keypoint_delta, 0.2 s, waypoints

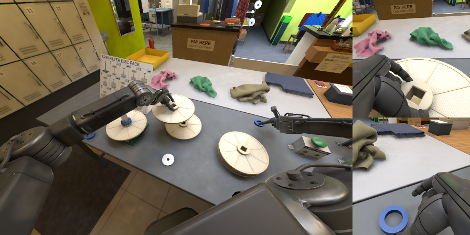R 505 492 436, -19 82 54, 94 0 33, 50, tips 13 -4 105, 13 82 105, 5 36 62, -9 34 55, -18 33 50. L -17 374 439, 57 82 1, 2 0 -100, 31, tips 12 -9 105, 13 -70 105, 5 -37 53, -8 -34 48, -18 -35 43. Base. Head -21 46. Camera 540, 0 72 69, 100 0 0

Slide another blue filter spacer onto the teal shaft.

R500500499506501503497501499t500500500i500499500m500500500r500500500l501500500 L456440488503500530495500499t501482497i502518498m500500500r500500500l500500500 B500500500
